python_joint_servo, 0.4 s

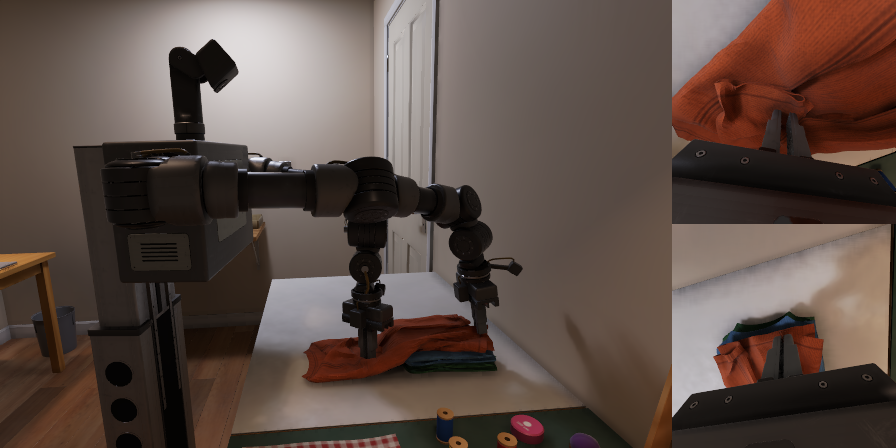R joints 90 -9 -119 34 -63 19 -45, 698 -51 79, 17 6 -98, 10 -99 -4, 2. L joints 87 -8 -110 88 -65 -4 57, 442 -67 20, 1 -9 -100, 78 -62 7, 10. Torso joints 731. Base. Camera 403 -848 468, -3 98 -18, 100 3 -2
right.servo_j([1.578, -0.157, -2.081, 0.601, -1.106, 0.332, -0.791])
right.gripper.move(0.002)
left.servo_j([1.510, -0.137, -1.920, 1.534, -1.134, -0.068, 0.990])
left.gripper.move(0.010)
torso.move(0.731)
base.move(0.000, 0.000, 0.000)

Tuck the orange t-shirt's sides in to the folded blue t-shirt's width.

right.servo_j([1.567, -0.170, -2.090, 0.583, -1.098, 0.335, -0.790])
right.gripper.move(0.000)
left.servo_j([1.508, -0.136, -1.921, 1.533, -1.133, -0.068, 0.988])
